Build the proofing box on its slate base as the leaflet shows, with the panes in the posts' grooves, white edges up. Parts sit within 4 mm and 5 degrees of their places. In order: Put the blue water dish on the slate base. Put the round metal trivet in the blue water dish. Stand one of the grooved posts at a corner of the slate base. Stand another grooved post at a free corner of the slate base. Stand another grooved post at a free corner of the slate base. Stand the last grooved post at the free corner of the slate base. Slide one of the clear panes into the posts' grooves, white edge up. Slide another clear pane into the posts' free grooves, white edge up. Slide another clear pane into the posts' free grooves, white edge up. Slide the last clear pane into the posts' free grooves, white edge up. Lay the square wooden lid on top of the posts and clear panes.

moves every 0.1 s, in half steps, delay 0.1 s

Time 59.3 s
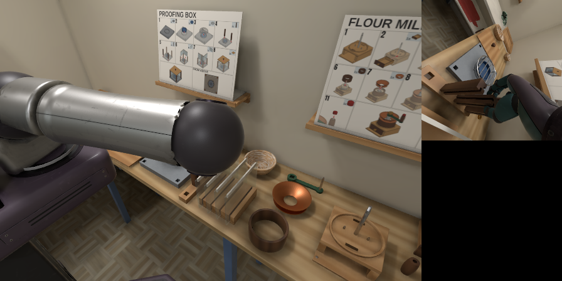C536 R481637419527590535420500560022t515528625i524566626m506566625r490540566l478539560e494545310

Rt501512497i499494499m500495498r500500499l501500499
Rt502524492i498489496m499490495r500500497l501500497
Rt503532487i498485494m499486493
Rt503530488r500500497l501500497
Rt503530488i498485495m499486494r500500497l501500498
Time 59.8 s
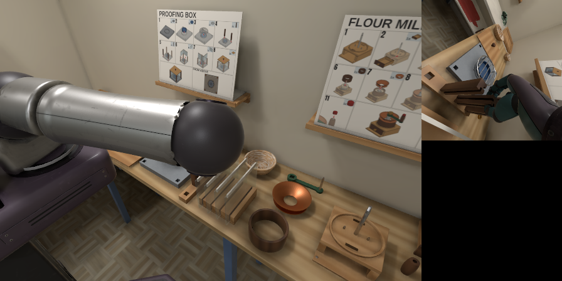C536 R481637419527590535420500560018t515531624i523563625m506564625r490540563l479539557e494545310

Rl500500498
Rr500500497l500500498
hold
Rm500486494r500501497l500501498
R498488498
R498470498
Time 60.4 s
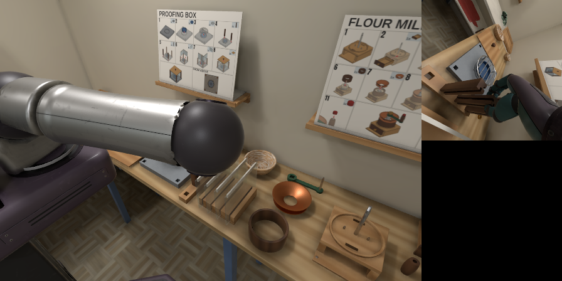C536 R481637419527590535420500560018t515531624i523563625m505564625r490540559l479540553e494545310

R498448500r500501499l500501498
R494430502
R490422512
R480418530r499501499
R467430554
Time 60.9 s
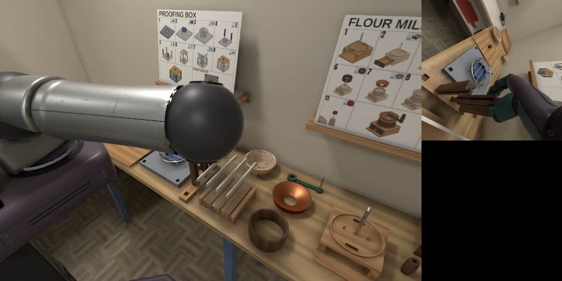C536 R481627419527590535420500561018t515531624i523563625m506564625r490541557l478541551e493537309

R453450581e515442592
R443472601e515446624
R437486613e510450646
R433492615500500500500e500452654
R431494617e488454656
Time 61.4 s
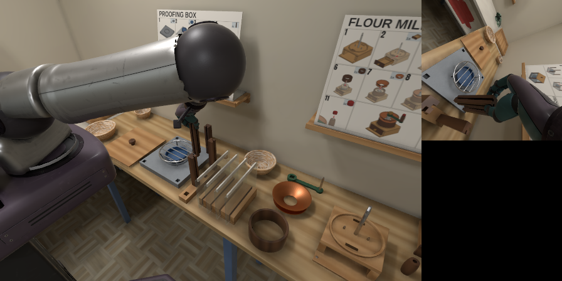C536 R473617435527590535420500560018t515531624i523563625m506564625r490542556l478541551e496525328

R431494615e476460654
R431494617e466466650
R431494617
R433494617
R433496617
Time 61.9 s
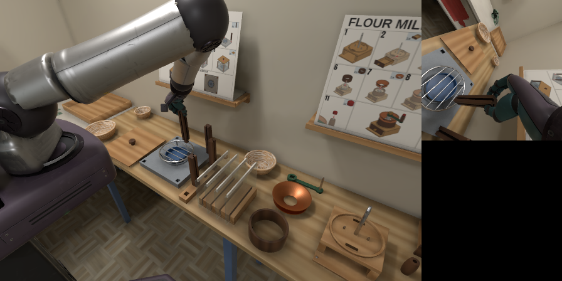C536 R459616460527590534420501561018t515531624i523563625m506564625r490542556l478541551e491517360

R433500615
R437516607
R445544591
R461562566
R478568536
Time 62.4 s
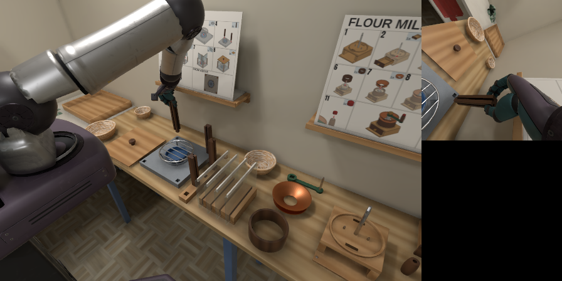C536 R446619484527590534420500560018t515531624i523563625m506564625r490542556l478541551e480518384

R490552514
R498534500
R500516498
hold
hold
